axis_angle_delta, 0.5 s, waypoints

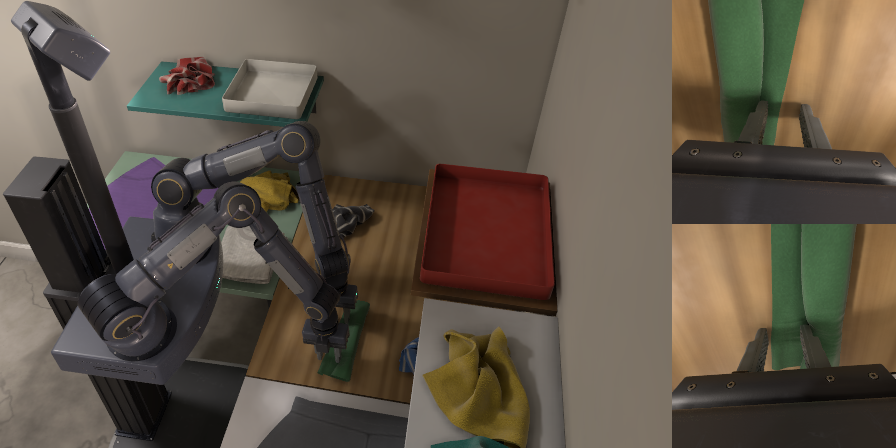R 482 -18 764, 5 0 -100, 100 -6 5, 37. L 487 109 764, 6 0 -100, -100 6 -6, 37. Base. Camera 681 -927 2154, -13 70 -70, 99 16 -2

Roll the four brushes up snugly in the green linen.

right position: -0.1 0.0 0.8; rotation: -0.07 -1.00 0.00 1.3; gripper: 2.0
left position: -0.1 0.0 0.8; rotation: -0.10 -0.99 -0.01 1.3; gripper: 2.0
base: 0.0 0.0 0.0
